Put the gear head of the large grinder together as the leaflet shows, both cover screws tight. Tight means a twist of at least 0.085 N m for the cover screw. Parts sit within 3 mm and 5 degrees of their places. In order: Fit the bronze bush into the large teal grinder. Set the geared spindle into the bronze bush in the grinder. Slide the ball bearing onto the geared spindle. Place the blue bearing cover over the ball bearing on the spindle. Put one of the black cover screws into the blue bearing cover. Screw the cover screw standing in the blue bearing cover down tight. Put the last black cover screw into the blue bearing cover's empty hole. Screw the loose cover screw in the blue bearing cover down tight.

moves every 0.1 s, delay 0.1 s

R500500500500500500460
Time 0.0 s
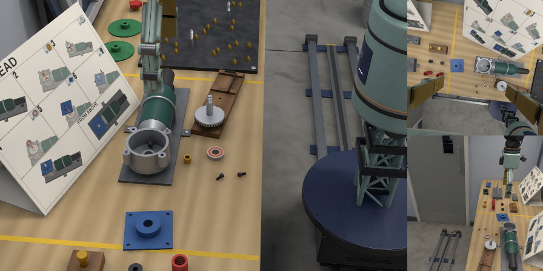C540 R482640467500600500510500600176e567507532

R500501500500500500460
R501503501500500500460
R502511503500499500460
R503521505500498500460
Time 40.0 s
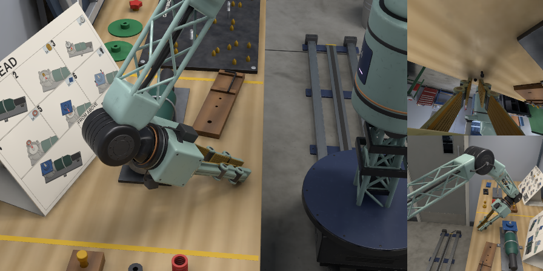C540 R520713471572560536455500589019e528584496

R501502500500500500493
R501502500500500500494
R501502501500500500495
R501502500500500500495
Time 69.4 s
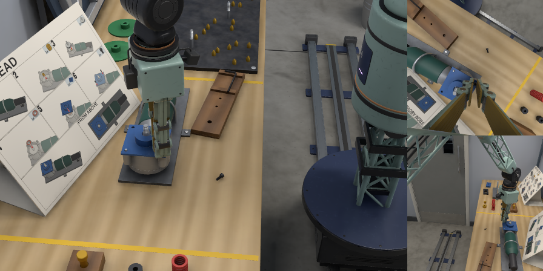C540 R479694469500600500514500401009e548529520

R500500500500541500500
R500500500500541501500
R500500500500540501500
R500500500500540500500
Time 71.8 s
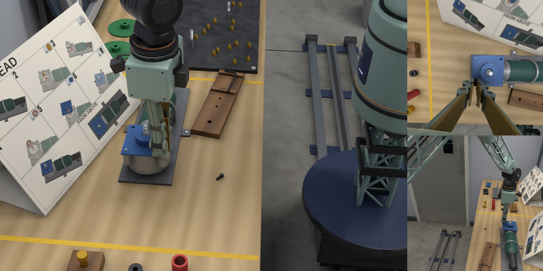C540 R479694469500600500529500596008e548529520

R499499500499540500500
R499499501500540501500
R499499501500540501500
R499499500500540500500
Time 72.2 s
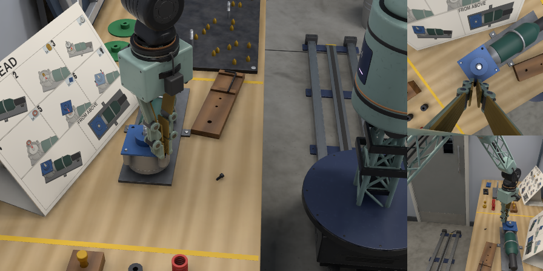C540 R479694469500600500578500562008e548528521

R499499500500540500500
R499499500500541500500
R499499501500541500500
R499499501500540500500
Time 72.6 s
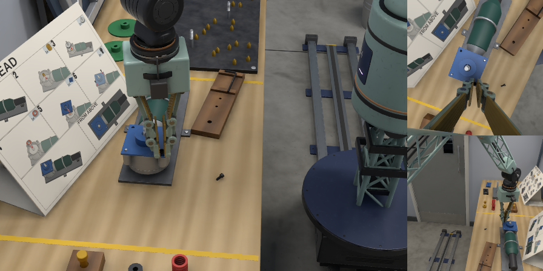C540 R479694469500600500600500506008e548529520

R499499501500540501500
R500499500500540501500
R500499500500537500500
R499499501500523500500
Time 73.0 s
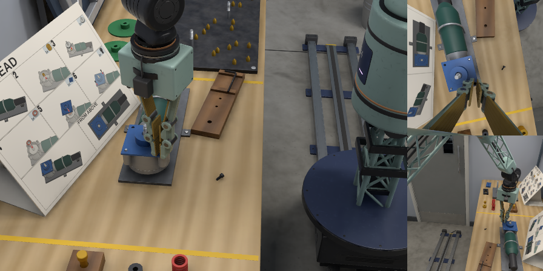C540 R479694469500600500585500448008e548528521

R499499501500508500500
hold
R500499500500500500500
hold
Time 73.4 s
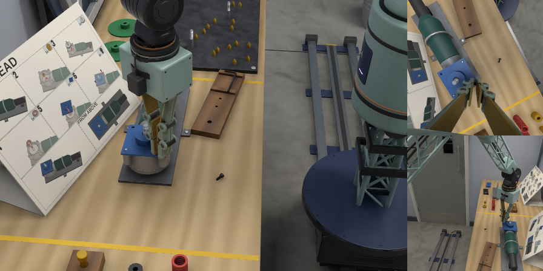C540 R479694469500600500573500431008e548528521

R500499501500499500510
R499499501500498500507
R499499501500494500500
R500499500500481500500
R501500500500467500500
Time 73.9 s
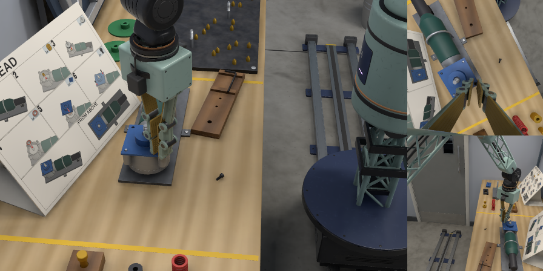C540 R479694470500600500575500434016e548528521

R500501500500460500500
R500500500500459500500
R500500500500460500500
R500500500500460500500
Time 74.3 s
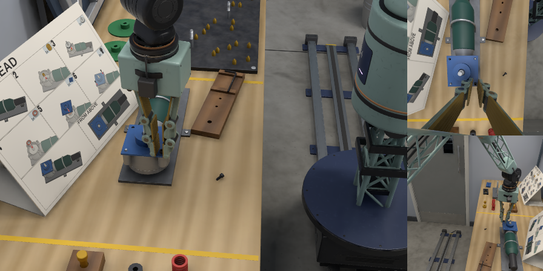C540 R479694470500600500598500483015e548528521

R500500500500460500500
R500500500500460500500
R500500500500460500500
R500500500500460500500
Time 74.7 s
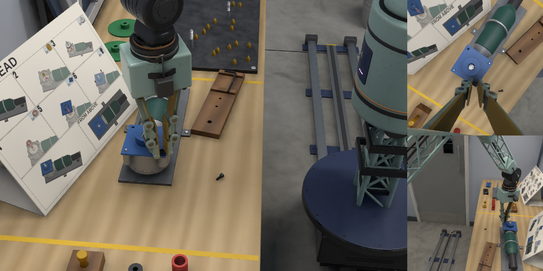C540 R479694470500600500591500542015e548528521

R500500500500460500500
R500500500500460500500
R500500500500460500500
R500500500500460500500
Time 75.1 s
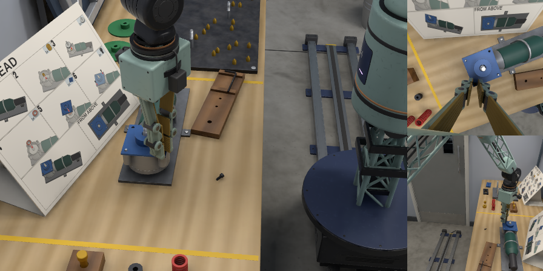C540 R479694470500600500551500586015e548528521

R500500500500460500500
R500500500500460500500
R500500500500460500500
R500500500500460500500
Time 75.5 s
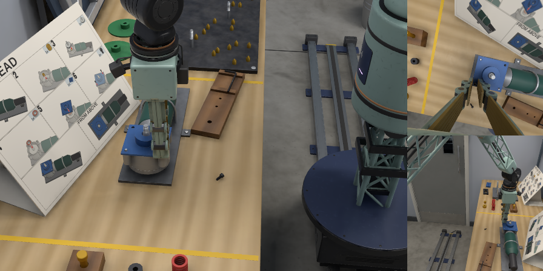C540 R479694470500600500486500599015e548528521

R500500500500460500500
R500500500500460500500
R500500500500460500500
R500500500500460500500
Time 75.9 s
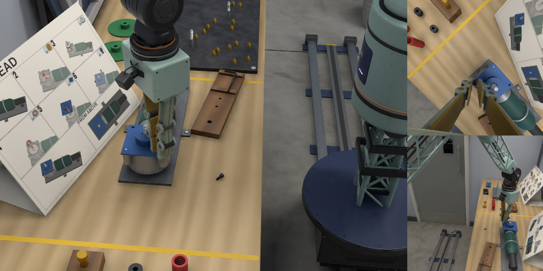C540 R479694470500600500438500578015e548528521

R500500500500460500500
R500500500500460500500
R500500500500460500500
R500500500500460500500
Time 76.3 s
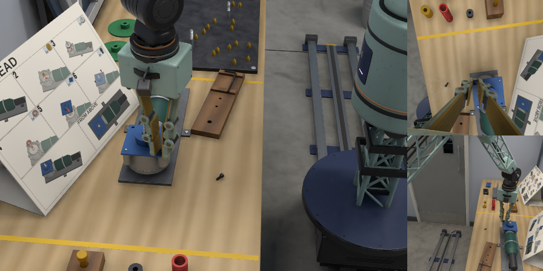C540 R479694470500600500404500529015e548528521

R500500500500460500500
R500500500500460500500
R500500500500460500500
R500500500500460500500
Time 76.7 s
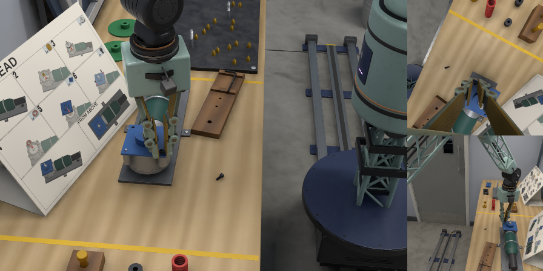C540 R479694470500600500405500469015e548528521

R500500500500460500500
R500500500500460500500
R500500500500460500500
R500500500500460500500
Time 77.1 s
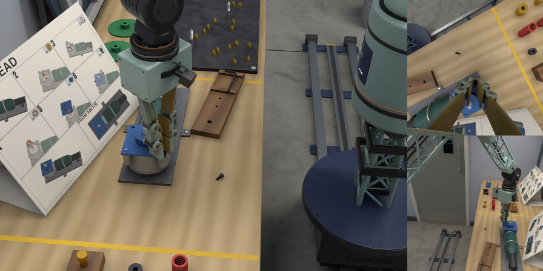C540 R479694470500600500439500421015e548528521

R500500500500460500500
R500500500500460500500
R500500500500460500500
R500500500500460500500
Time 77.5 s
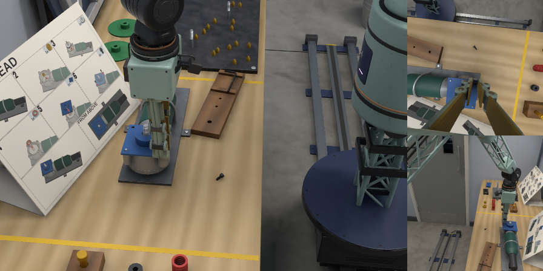C540 R479694470500600500495500400015e548528521

R500500500500466500485
R500500500500494500500
R500500500500524500500
R500500500500539500500
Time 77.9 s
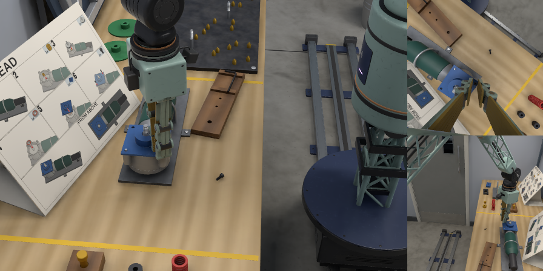C540 R479694470500600500534500406013e548528520

R500500500500541500500
R500500500500541500500
R500500500500541500500
R499500500500540500500
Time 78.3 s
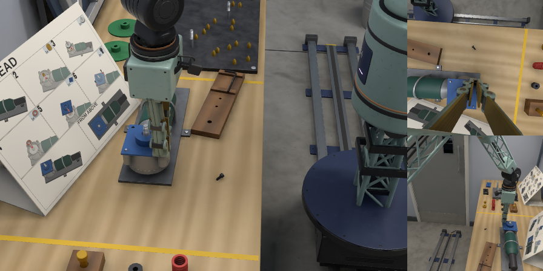C540 R479694469500600500476500403008e548528520

R500500500500540500500
R500500500500540500500
R500500500500540500500
R499500500500540500500
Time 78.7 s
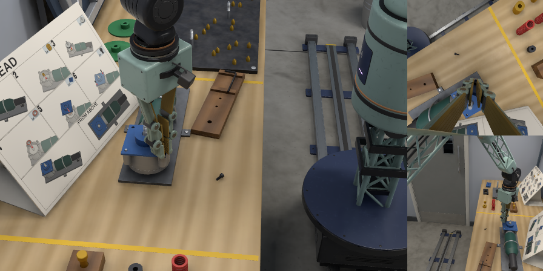C540 R479694469500600500420500440008e548529521

R499500500500540501500
R500500500500540501500
R500500500500540500500
R499500500500541500500
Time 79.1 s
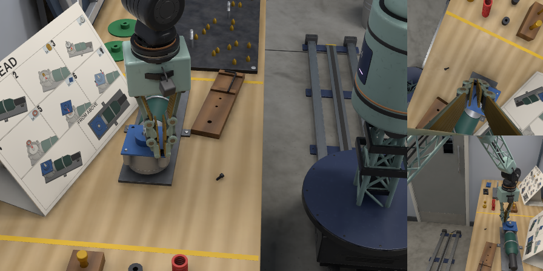C540 R479694469499600500401500489008e548528520

R499500500500541500500
R499500500500540500500
R499500500499540500500
R499500500500540500500
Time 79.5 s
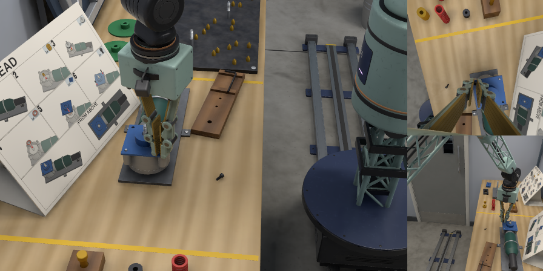C540 R479694469500600500412500548008e548529520

R499500500500540501500
R499500500500540500500
R499500500500540500500
R499500500500540500500
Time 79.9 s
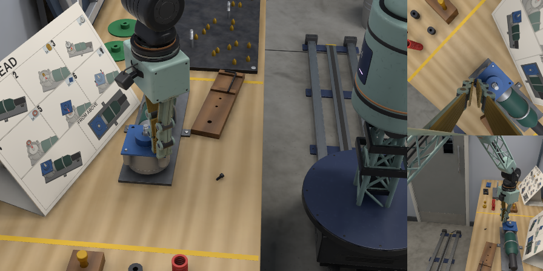C540 R479694469500600500455500589008e548528520

R499500500500541501500
R499500500500540501500
R499500500500540500500
R499500500500540500500
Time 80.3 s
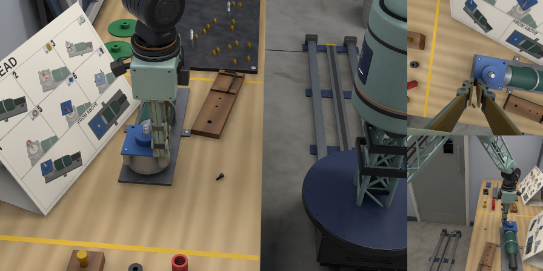C540 R479694469500600500514500599008e548528520

R499500501499540500500
R499500501500540500500
R499500500500540500500
R500500500501540501500
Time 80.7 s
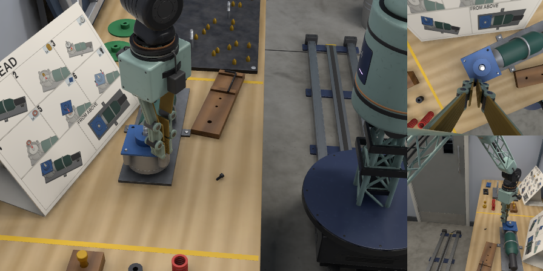C540 R479694469501600500568500573008e548529521

R499500500500541501500
R499500500500540500500
R499500501499540500500
R499500501500540500500
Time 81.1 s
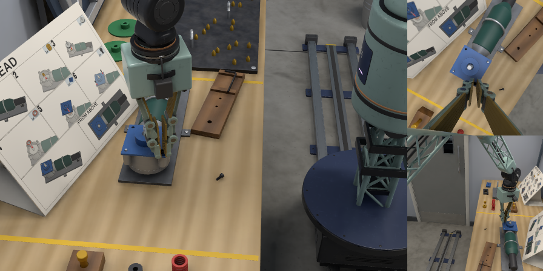C540 R479694469500600500598500522008e548529520

R499500501500541501500
R499500500500540500500
R500500500500540500500
R499500500500538500500
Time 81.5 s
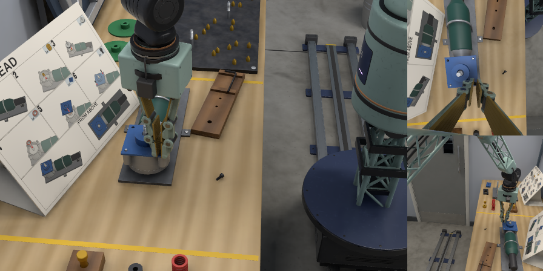C540 R479694469500600500593500462008e548529521

R499499500500524500500
hold
hold
hold
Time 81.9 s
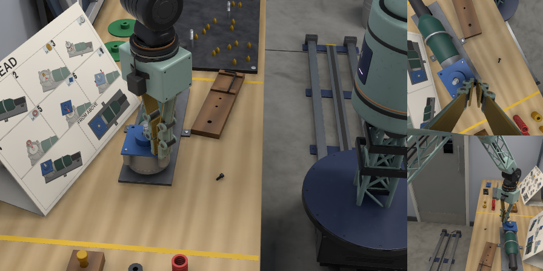C540 R479694469500600500573500431008e548529521

R499499500500498501510
R499499500500494501507
R500499500500480500500
R500500501500467500500
